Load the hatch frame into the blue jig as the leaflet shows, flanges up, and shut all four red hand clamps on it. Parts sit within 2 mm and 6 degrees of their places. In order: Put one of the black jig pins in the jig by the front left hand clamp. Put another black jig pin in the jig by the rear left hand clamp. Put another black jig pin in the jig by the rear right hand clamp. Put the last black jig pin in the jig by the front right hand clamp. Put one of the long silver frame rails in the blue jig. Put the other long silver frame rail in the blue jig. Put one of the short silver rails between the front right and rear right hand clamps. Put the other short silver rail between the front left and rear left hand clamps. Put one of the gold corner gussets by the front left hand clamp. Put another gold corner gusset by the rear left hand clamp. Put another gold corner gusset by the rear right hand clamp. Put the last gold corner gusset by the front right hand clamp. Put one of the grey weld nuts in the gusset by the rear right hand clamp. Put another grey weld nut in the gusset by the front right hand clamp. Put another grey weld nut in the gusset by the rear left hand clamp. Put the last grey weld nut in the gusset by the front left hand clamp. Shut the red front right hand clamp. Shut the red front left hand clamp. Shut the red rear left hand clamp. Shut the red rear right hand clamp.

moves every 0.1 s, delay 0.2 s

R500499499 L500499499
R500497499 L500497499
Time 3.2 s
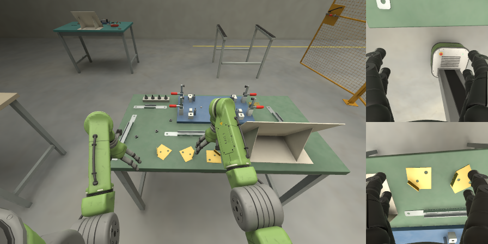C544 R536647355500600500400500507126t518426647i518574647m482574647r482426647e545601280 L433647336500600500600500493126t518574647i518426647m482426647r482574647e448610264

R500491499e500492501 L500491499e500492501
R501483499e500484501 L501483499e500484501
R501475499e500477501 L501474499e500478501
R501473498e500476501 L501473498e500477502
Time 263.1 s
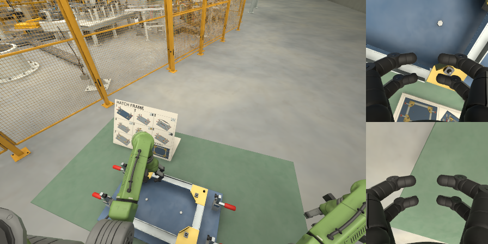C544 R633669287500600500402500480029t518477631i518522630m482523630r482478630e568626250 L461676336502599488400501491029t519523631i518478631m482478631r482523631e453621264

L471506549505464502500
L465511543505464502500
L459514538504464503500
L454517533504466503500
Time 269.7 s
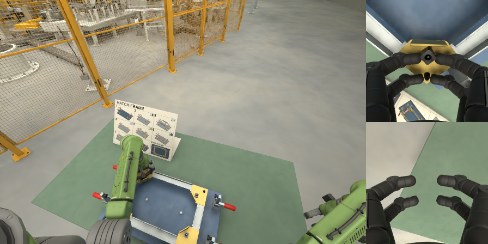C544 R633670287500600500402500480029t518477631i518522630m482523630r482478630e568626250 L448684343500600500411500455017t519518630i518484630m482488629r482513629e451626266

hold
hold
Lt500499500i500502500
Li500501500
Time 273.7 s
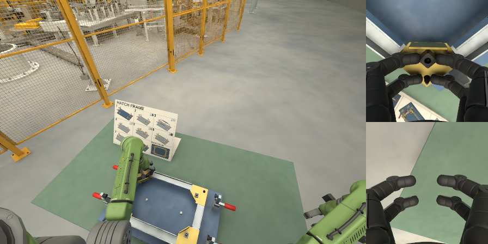C544 R633670287500600500402500480029t518477631i518522630m482523630r482478630e568626250 L448686343500600500410500456018t519518630i518483630m482486629r482513629e451626265

Lt500501500i500499500m500499500r500502500
Lt500502500i500498500m500498500r500503500
Lt500503499i500497500m500497500r500503500
Lt500503500i500497500m500496500r500503500
Lt500503500i500497500m500496500r500504500
Lr500503500
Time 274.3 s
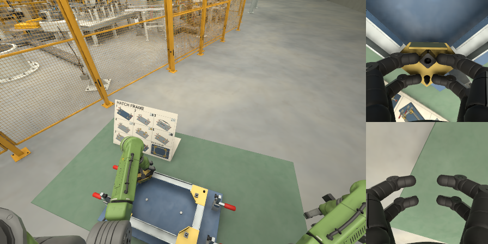C544 R633670287500600500402500480029t518477631i518522630m482523630r482478630e568626250 L448686343500600500410500456024t519521630i518481630m482484629r482516629e451626265

hold
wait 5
L499497500500499500500
L499494500500498500500
L499494499m500498500r500502500
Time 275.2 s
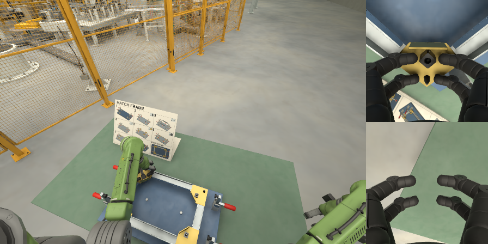C544 R633670287500600500402500480029t518477631i518522630m482523630r482478630e568626250 L448686343500600500410500456028t519523630i518479630m482481629r482519629e451626265

L500495499500499500500t500499500i500499500m500498501r500503501
Lm500498501
hold
Lm500499501
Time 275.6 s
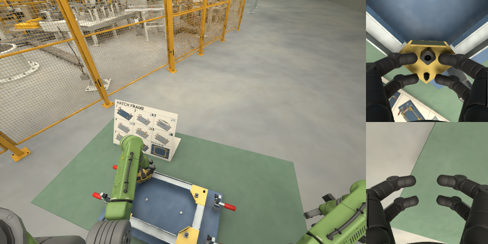C544 R633670287500600500402500480029t518477631i518522630m482523630r482478630e568626250 L448684343500600500411500455028t519523630i518478630m482479629r482521630e451625265

hold
Lt500497500i500502500m500502500r500498500
Lt500495500i500505500m500505500r500495500
hold
Lt500497500i500505500m500505500r500495500
Lt500501500i500501500m500501500r500499500
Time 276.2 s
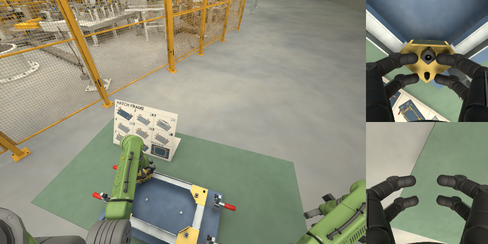C544 R633670287500600500402500480029t518477631i518522630m482523630r482478630e568626250 L448683343500600500411500454022t519519630i518481630m482481630r482519630e451625266

Lt500500499i500501499m500501499r500499499
Lt500498499i500503499m500502499r500498499
L499498499
L499497499m500502499
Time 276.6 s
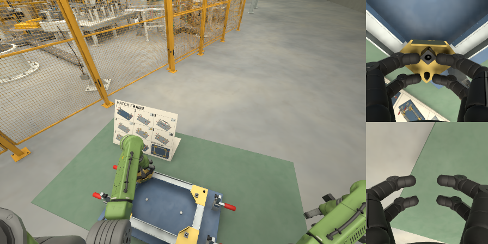C544 R633670287500600500402500480029t518477631i518522630m482523630r482478630e568626250 L448683343500600500411500454020t519519630i518483630m482484630r482516630e451625266

L499496499i500503499m500502500r500498500
L500495499t500498500
L500493499t500497499
L499492499i500504499m500501500r500499500
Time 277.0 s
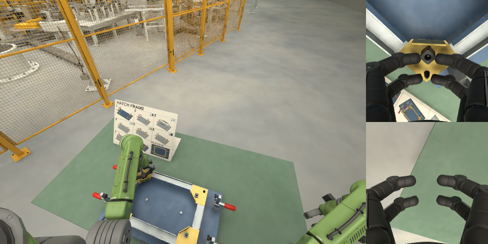C544 R633670287500600500402500480029t518477631i518522630m482523630r482478630e568626250 L448682343500600500411500454018t519518630i518484630m482486629r482514629e451625266

L499490499
L499490499
L499493499
hold
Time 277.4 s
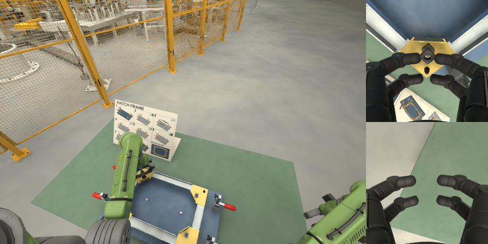C544 R633670287500600500402500480029t518477631i518522630m482523630r482478630e568626250 L448679343500600500411500454018t519518630i518484631m482487629r482513629e451624266

hold
hold
R493499505 L503494500500502500500
R486499512500499500500 L507489501500506500500
R475498521500495500500 L509487502500518500500
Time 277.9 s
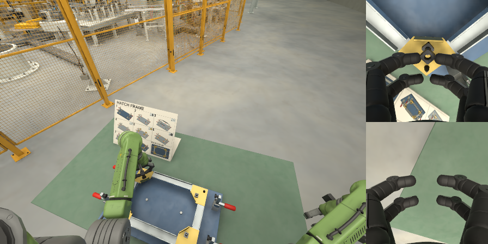C544 R633670287500600500402500480029t518477631i518522630m482523630r482478630e568626250 L448678343500600500411500454018t519518630i518484631m482487629r482513629e451623266

R465498529500491500500 L510489503499530500500
R456498536500485500500 L510491504499540500500
R451498539500479501500 L511492505500544499500e503505509
R449498540501474501500 L510493505500543499500
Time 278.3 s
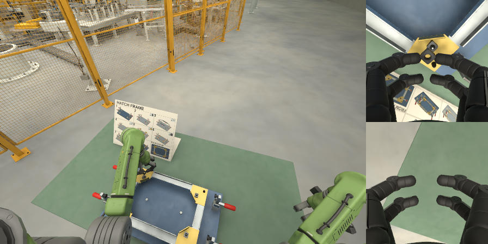C544 R623669296500600499403500474029t518477631i518522630m482523630r482478630e564626250 L452673344500600500403500476018t519518630i518484631m482487629r482513629e451622268

R448499538501473501500 L509495505500538500500
R447500536501473501500 L508495505500531500500
R447501534500474501500 L508496504500525500500
R450501531500477501500 L506496503500518500500
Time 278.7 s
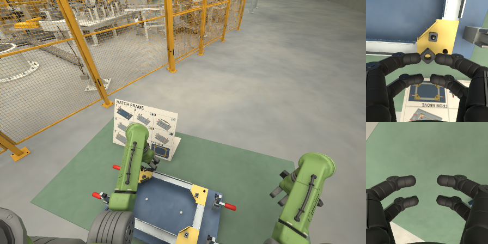C544 R604667312501600499417500444029t518477631i518522630m482523630r482478630e560625252 L456670346500600500406500535018t519518630i518484631m482487629r482513629e453622271

R455501527501482501500 L505497502500511500500
R463501522501488501500 L502499500500505499500
R470501517501492501500
R479500512
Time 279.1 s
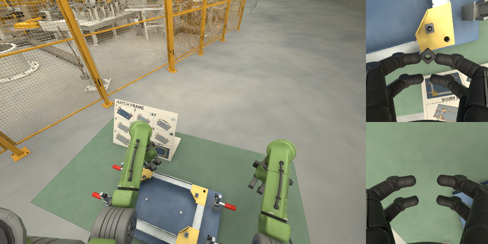C544 R583668325501600499439500421029t518477631i518522630m482523630r482478630e557625256 L459669348500600500419500559018t519518630i518484631m482487629r482513629e454622273

R486499507 L500499499
R493499503500500501500
hold
hold
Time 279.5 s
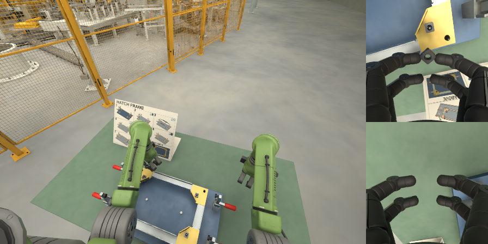C544 R574668331501600500445500417029t518477631i518522630m482523630r482478630e555625258 L459669348500600500420501560018t519518630i518484631m482487629r482513629e454622273

hold
B497499500
B487498500
B472495500
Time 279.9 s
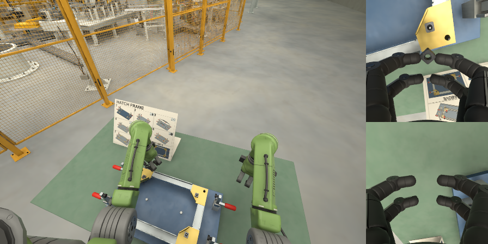C544 R573668331500600500445500417029t518477631i518522630m482523630r482478630e555625259 L459669348500600500420501560018t519518630i518484631m482487629r482513629e454622273

B457493500
B447490500
L501496492501501501500 B440489500
B438489500
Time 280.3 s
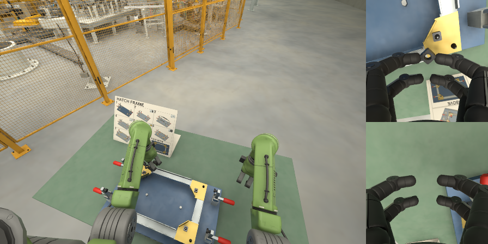C545 R574669329500600499445499417029t518477631i518522630m482523630r482478630e556625254 L459669346501600499420501560018t519518630i518484631m482487629r482513629e454622268

B440489501
B447490501
B458492500
B471495500
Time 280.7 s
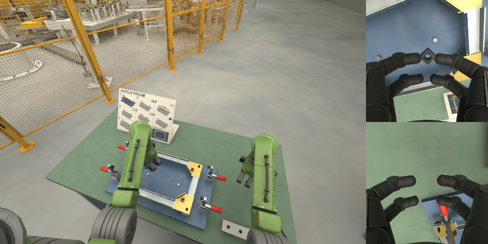C544 R573668332500600500445500417029t518477631i518522630m482523630r482478630e555625261 L459668349500600500421499561018t519518630i518484631m482487629r482513629e453623275

B486498500
hold
hold
hold
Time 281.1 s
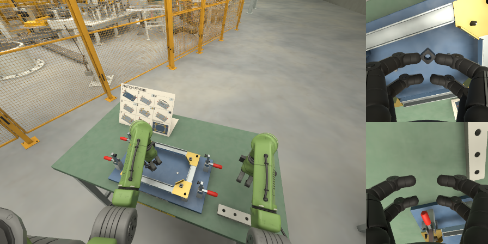C544 R573668332500600500445500417029t518477631i518522630m482523630r482478630e555625261 L459668349500600500421499561018t519518630i518484631m482487629r482513629e453623276

hold
hold
hold
hold
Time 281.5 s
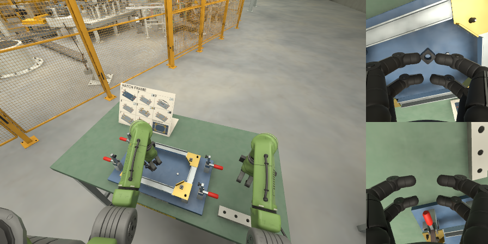C544 R573669331500600499445499417029t518477631i518522630m482523630r482478630e556625257 L459669348500600499421500561018t519518630i518484631m482487629r482513629e454622272

R500500500
hold
hold
L493500500500503500500
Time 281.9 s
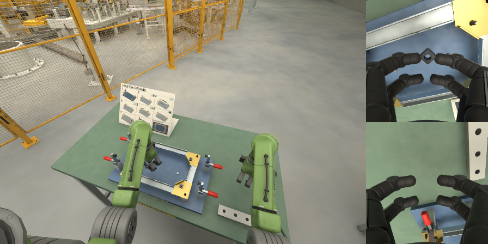C544 R573668332500600500445500417029t518477631i518522630m482523630r482478630e555625260 L459669348500600500421500561018t519518630i518484631m482487629r482513629e454623274

L485499500500506500500
L473501501500514500500
L465503503500521500500
L462508504500525500500
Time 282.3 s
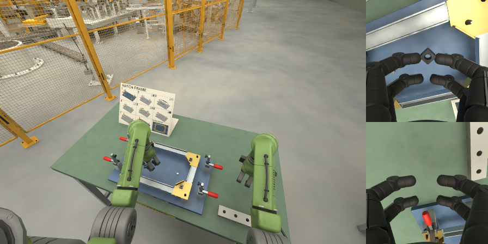C544 R573669331500600499445500417029t518477631i518522630m482523630r482478630e555625258 L457669348500600500422500563018t519518630i518484631m482487629r482513629e453623273

L464512505501524500500
L471516503501518500500
L480517501500511501500
L489515499500505501500
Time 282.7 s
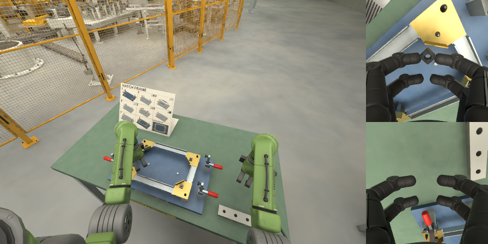C544 R573669331500600500445500417029t518477631i518522630m482523630r482478630e556625259 L442672351500600500447501585018t519518630i518484631m482487629r482513629e449626276

L496510499
L499505499
hold
hold
